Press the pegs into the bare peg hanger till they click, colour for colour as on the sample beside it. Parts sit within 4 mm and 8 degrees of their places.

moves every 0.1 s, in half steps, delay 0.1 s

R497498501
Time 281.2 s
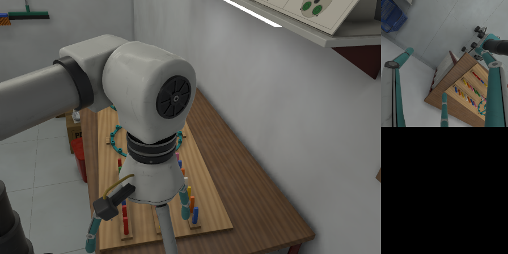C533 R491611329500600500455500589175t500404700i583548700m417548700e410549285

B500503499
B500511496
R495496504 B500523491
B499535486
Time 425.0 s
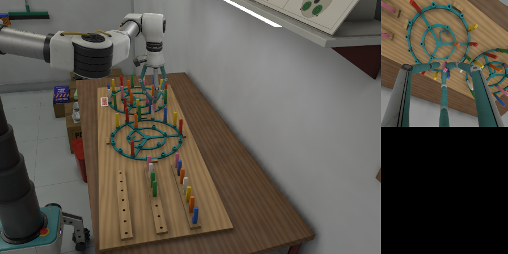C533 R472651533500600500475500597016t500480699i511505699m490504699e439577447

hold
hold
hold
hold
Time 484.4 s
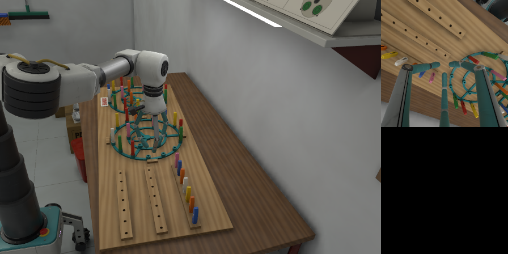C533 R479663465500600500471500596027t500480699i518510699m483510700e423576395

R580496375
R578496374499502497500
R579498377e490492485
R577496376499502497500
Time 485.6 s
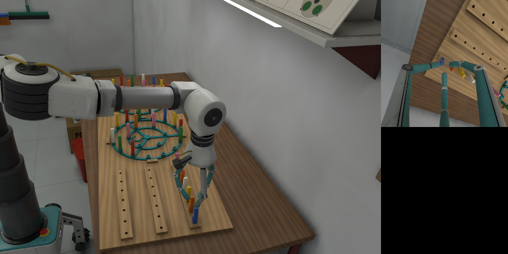C533 R513665410499600500474499597027t500480699i518510699m483510700e423576394

R504516489
hold
hold
R496498502
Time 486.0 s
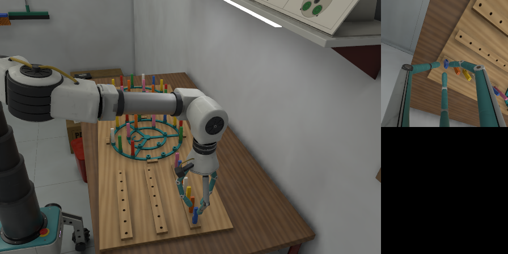C533 R515668408500600500475500597027t500480699i518510699m483510700e424578396

hold
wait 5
Re504496509
R496494502
hold
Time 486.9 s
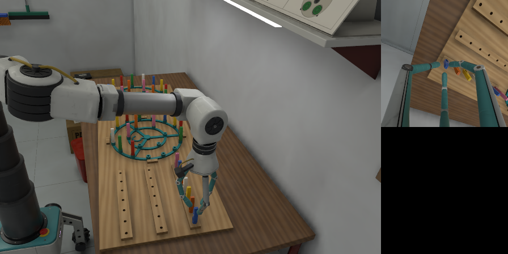C533 R515668408500600500475500597027t500480699i518510699m483510700e424578396

hold
hold
R494514503500502500500
R495530504
R495538504
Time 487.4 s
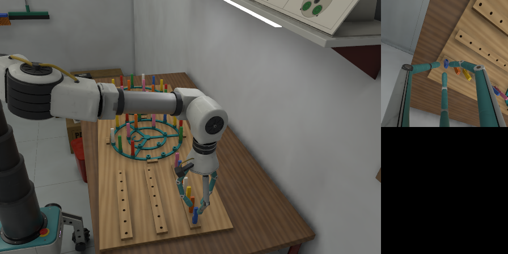C533 R515668408500600500475500597027t500480699i518510699m483510700e424577396

R496532502498502499500
R496520502
R495508501
R495500501500500500500
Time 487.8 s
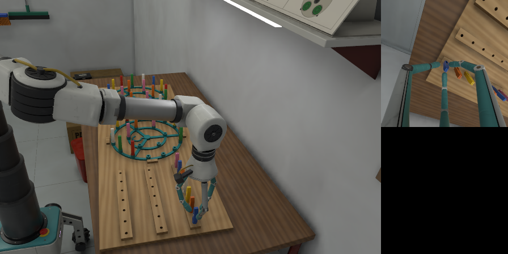C533 R515674408500600500477500597027t500480699i518510699m483510700e424580397

hold
hold
hold
Ri493496499m507496499
hold
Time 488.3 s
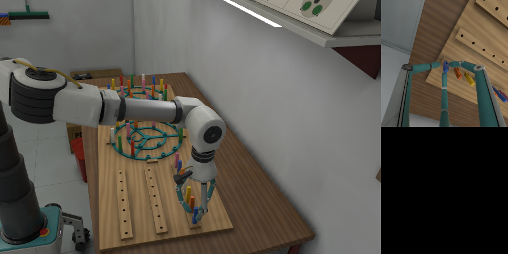C533 R514675408500600500477500597027t500480699i517510699m483510700e424580397

Ri493496499m507496499
Ri493496498m507496498
Ri492496498m508496498
hold
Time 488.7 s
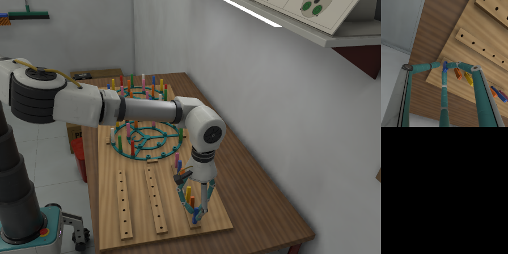C533 R514675408500600500477500597016t500480699i511505699m489505699e424580397

Ri493499498
Rm507499498
hold
hold
R498476503
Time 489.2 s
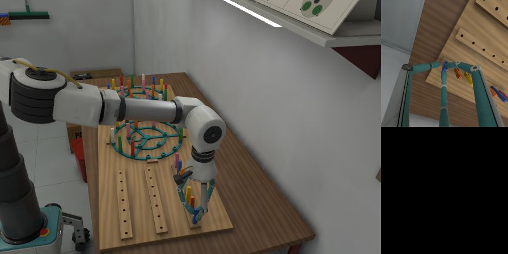C533 R515675408500600500477500597015t500480699i511504699m490504699e424580397

R498454503
R497420505
R490396508
R474388529e488452470
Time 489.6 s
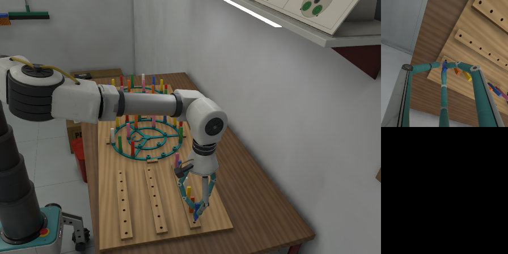C533 R515667409500600500477500597015t500480699i511504699m490504699e424578396

R455394553
R433424579
R420452597
R411478608
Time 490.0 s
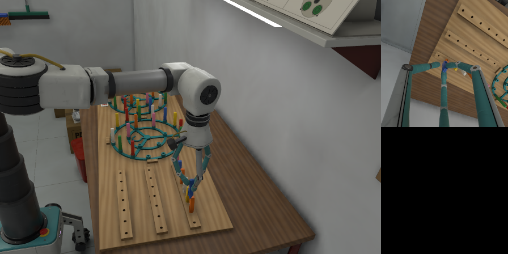C533 R508652417501600500477500597015t500480699i511504699m490504699e420571390

R408490613
R405496616e491500488
R405496616e493496491
R406496614
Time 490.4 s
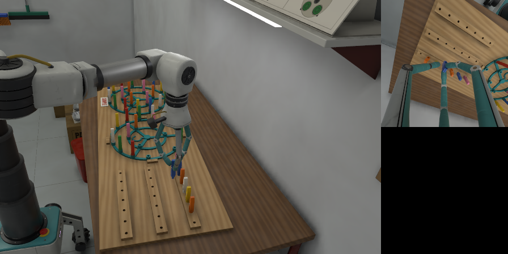C533 R494651435501600499477501597015t500480699i511504699m490504699e417570385

R406498614502498501500
R406498614
R406498614
R406498614
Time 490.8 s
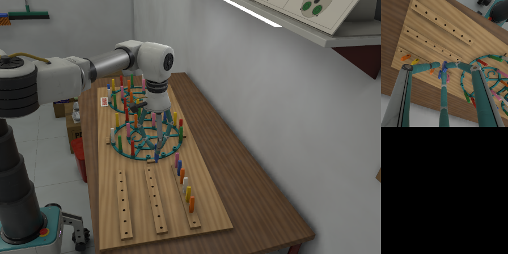C533 R480651453501600500476500597015t500480699i511504699m490504699e417570386

R405498616
R407498615e528502539
R407498615
R407498615
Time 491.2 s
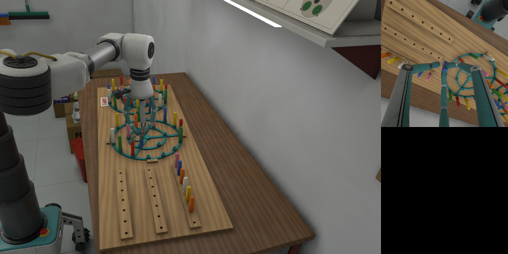C533 R466651471501600500476500597015t500480699i511504699m490504699e421572390

R406498614
R406498614
R406498614
R406498614499498502500
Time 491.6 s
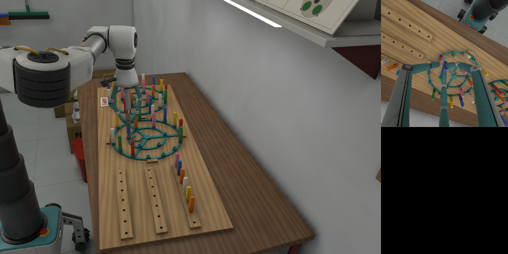C533 R451651490500600500476500597015t500480699i511504699m490504699e427573400

R407498612e536508588
R418498600
R431498582
R448500562502500501500
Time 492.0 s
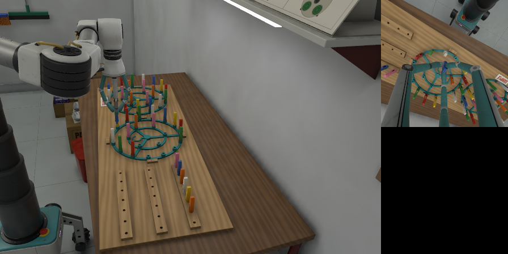C533 R438651507500600499475501597015t500480699i511504699m490504699e434574415

R460500544
R473502530
R482502519
R488502512
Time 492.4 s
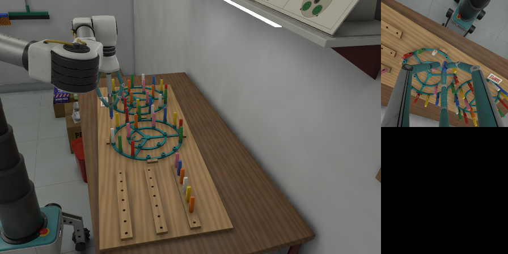C533 R432651514500600500475500597015t500480699i511504699m490504699e436576423

R494500506
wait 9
R499500502
hold
hold
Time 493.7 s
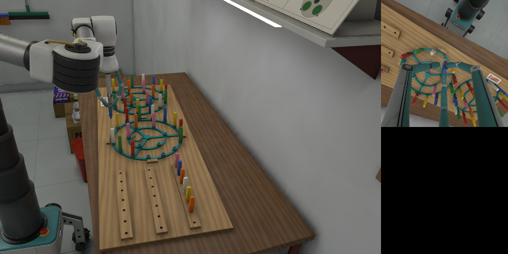C533 R431652515499600500475500597015t500480699i511504699m490504699e436576424

hold
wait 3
R497526505498498496500
R495556509496498495500
R495580509
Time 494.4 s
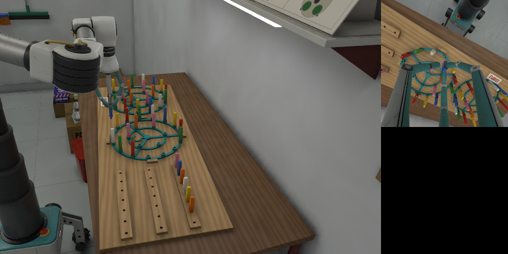C533 R432653515500600500475500597015t500480699i511504699m490504699e436577424

R496586507497498498500
R496572502
R497554501
R497538501
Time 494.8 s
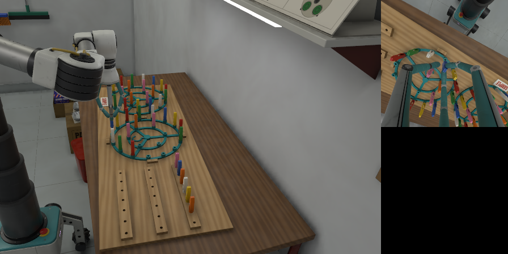C533 R431666516501600498474503596015t500480699i511504699m490504699e435584427

R497528501
R497522501
R497516501
hold
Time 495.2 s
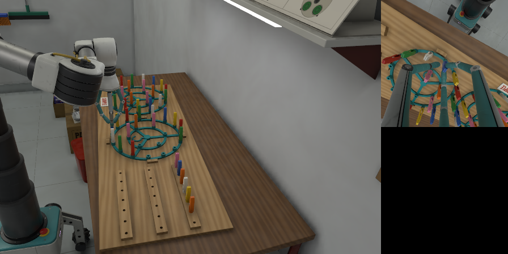C533 R431671516501600498474503596015t500480699i511504699m490504699e435587427

R496504502
hold
hold
hold
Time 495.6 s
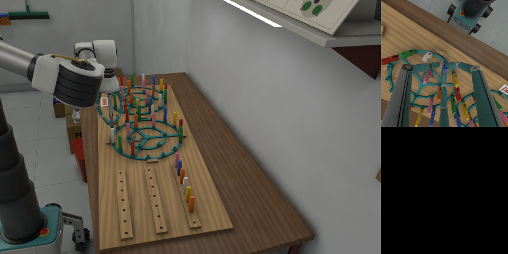C533 R431673516501600498474503596015t500480699i510504699m490504699e435588427

Ri495500499m505499499
Ri498500500m502500500
Ri501500500m499500500
Rt500498500i501501500m499501500
Rt500497500i502501500m498501500
R499496502t500497500i502502500m498502500
R499484502t500499500e503486495
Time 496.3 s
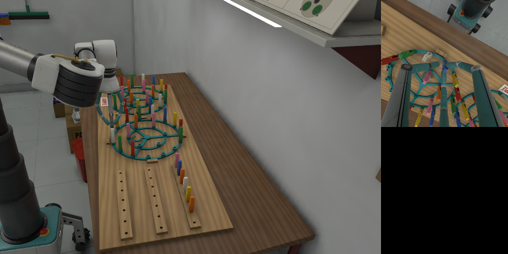C533 R431673516501600498474503596020t500478700i513505699m487505699e435588427

R499472502t500502500i504504500m496504500e505478496
R496464502t500503500m496504500
R495462504
R495472504i502502500
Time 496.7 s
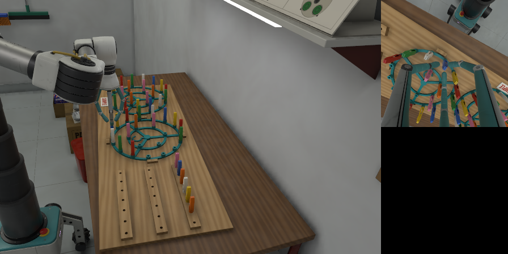C533 R431669516501600498474502596026t500479700i516509699m483509699e435585427

hold
R496494502
hold
hold
Rt500504501i496498501m505498501
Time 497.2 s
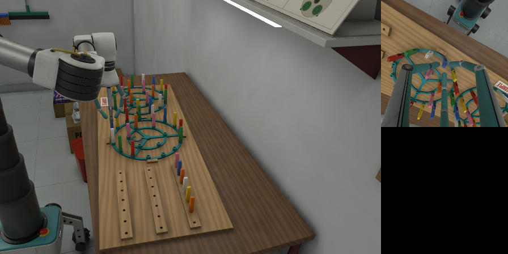C533 R431666516501600498474503596028t500480700i518510699m483510699e436584427

hold
Rt500505500i495497500m505497500
Rt500507499i494496499m507496498
Rt500507499i494496499m507496498
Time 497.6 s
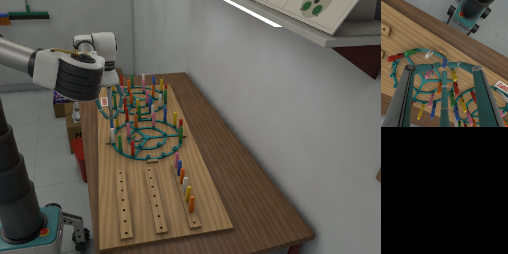C533 R431666516501600498474503596017t500485700i513508700m488507700e436584428

Rt500506499i494497499m506496499
Rt500506499i494497499m505497499
Rt500505499i495497499
hold
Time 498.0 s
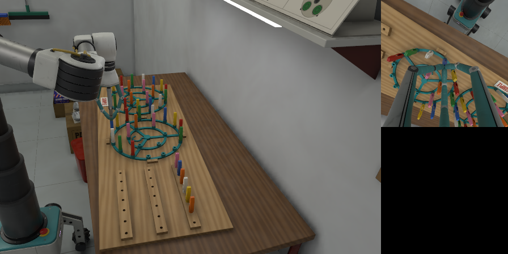C533 R431666516501600498474503596001t500493699i506504698m495503698e436584428

hold
R499502502
R499510502
R498520503
R496528502
R497532501i497499500m503499500
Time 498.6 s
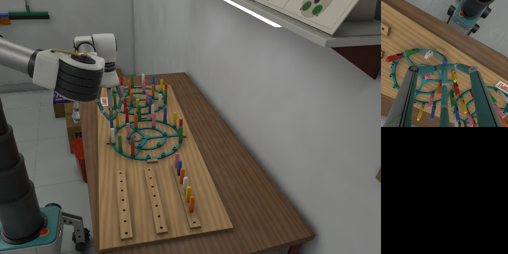C533 R431668517501600498474502596000t500494699i505503698m495503698e435584428

R497538498i498500501m504499500
R498538496t500504499m503500500
Rt500506499i498501501
hold
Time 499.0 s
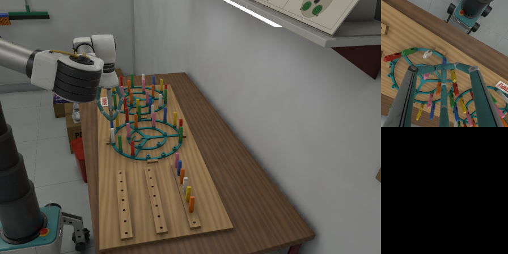C533 R431668517502600499473502596000t500492699i506501697m495501697e435585428

hold
R498506496t500502500i499500501m501500501
R501480494t500499500i500499500m500499500
R515466479t500498500i501500500m499500500
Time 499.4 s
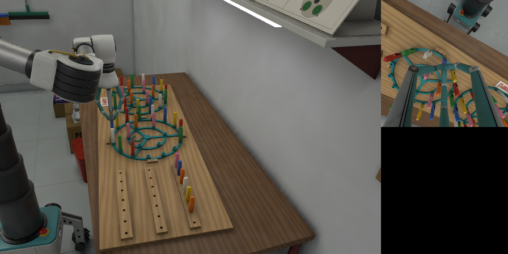C533 R431668517502600498473502596000t500494699i506502696m495502697e435585428

R531456458t500497500i502500500m498500500
R551462433t500491500i508505501m492505501
R568478412t500489500i510507502m490507502
R582490400t500491500m491506502e473472403
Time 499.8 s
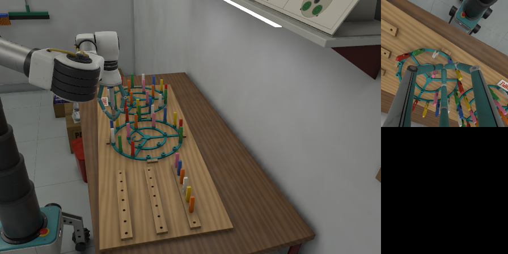C533 R435664511501600498474503596007t500489699i509503697m492503697e435582422

R587494395500502500500i504504501m495504501
R588496394i502502501
R588496394
R588496394
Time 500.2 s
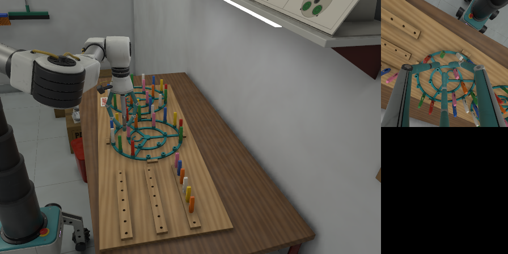C533 R449663495501600498474502597026t500480699i517510699m483510699e430578407

R588496394500500500500
R588498394
R588498396e469486447
R588498396e474482457
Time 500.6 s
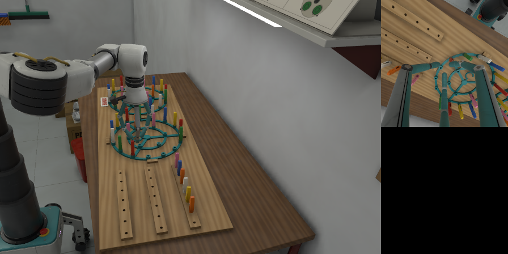C533 R463662478500600498474502597027t500480699i517510699m483510699e425576397

R587496395
R588496394501502498500
R588496394
R588496394
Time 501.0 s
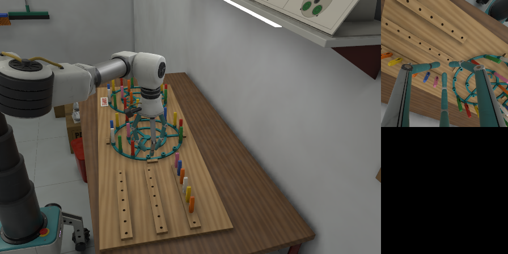C533 R478662460500600499474501597027t500480699i517510699m483510699e421574391

R588496394
R588498394
R587498395500500500500
R587498395e513496517
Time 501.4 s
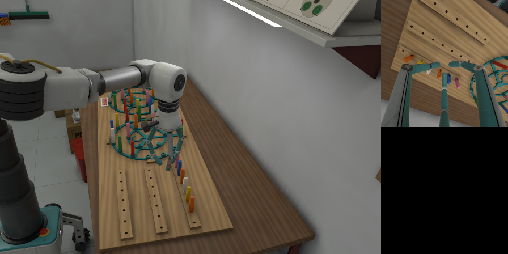C533 R492662443500600500475501597027t500480699i517510699m483510699e419574388

R584500396
R574504409
R560510426
R542518448
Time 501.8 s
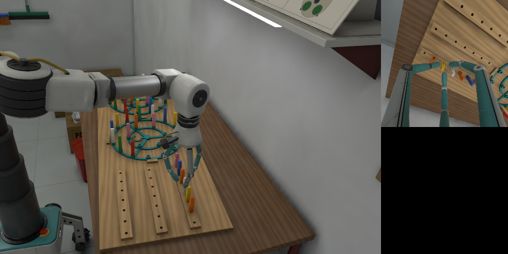C533 R506663426500600500475500597027t500480699i517510699m483510699e421573391

R527522465
R513520482
R505516491
R499508497500502500500
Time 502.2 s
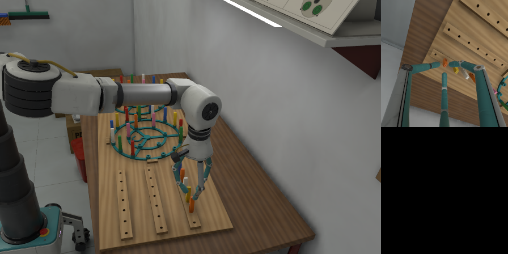C533 R512667419500600500475500597027t500480699i517510699m483510699e424575395

hold
hold
hold
hold
hold
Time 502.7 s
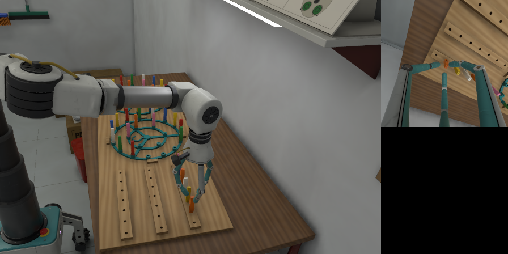C533 R512668419500600500476500597027t500480699i517510699m483510699e424576396

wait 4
R495494501
hold
hold
R497496501
hold
hold
R496514502
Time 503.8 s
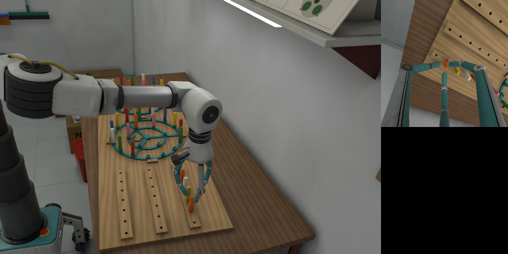C533 R512668419500600500476500597027t500480699i517510699m483510699e424576395

R496532502
R496538502
R496534502
R496520502
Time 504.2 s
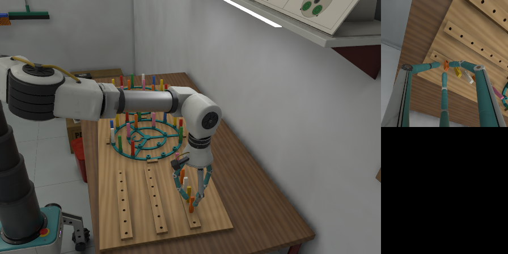C533 R512672419500600500476500597027t500480699i517510699m483510699e424578396

hold
hold
hold
hold
Ri496498501m504498501
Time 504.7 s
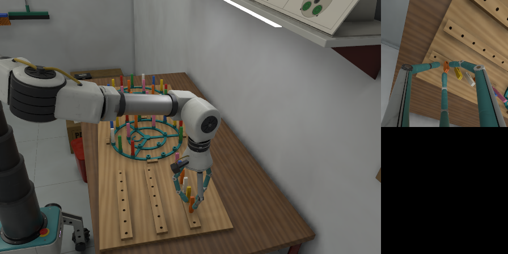C533 R512675419500600500476500597027t500480699i517510699m483510699e424579397

Ri493496499m507496499
Ri492496498
Ri492495497m508496498
Ri493496498m507496498
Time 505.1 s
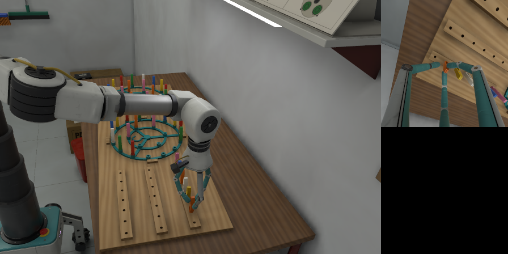C533 R512675419500600500476500597018t500480699i511506699m488506699e424579397

Ri492496498m507497498
Ri492498498
Ri493499498
hold
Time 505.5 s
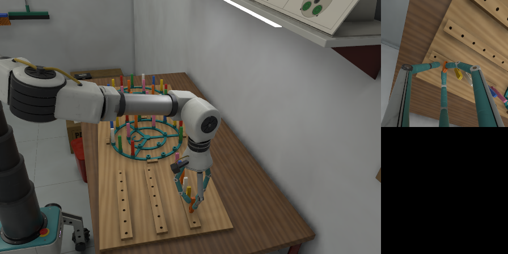C533 R512675419500600500476500597015t500480699i510504698m489504698e424579397

hold
R495478501
R495456501
R494420506e497464489
R492394514
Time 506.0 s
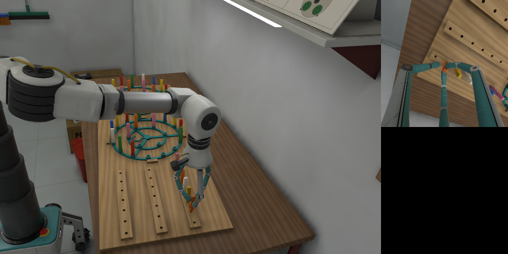C533 R512671419500600500476500597015t500480699i510504698m489504698e424578396

R486384540
R476394572
R468424606
R462456628e516488523
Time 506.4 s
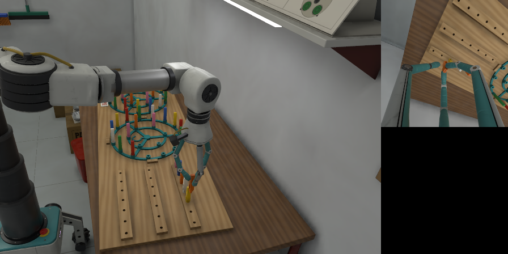C533 R510655425500600500476500597015t500480699i510504698m489504698e423571393

R458480642e522492534
R456492646
R455496648500500500500
R455496648
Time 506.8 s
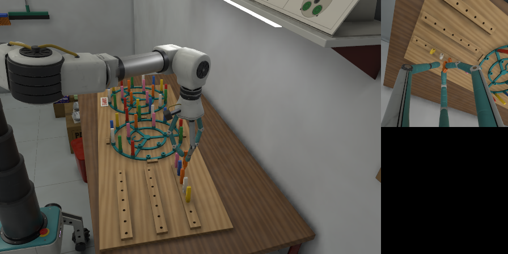C533 R504651447500600500476500597015t500480699i510504698m489504698e426569397

R455498648
R455498648e531506567
R455498648e533500575
R454498649
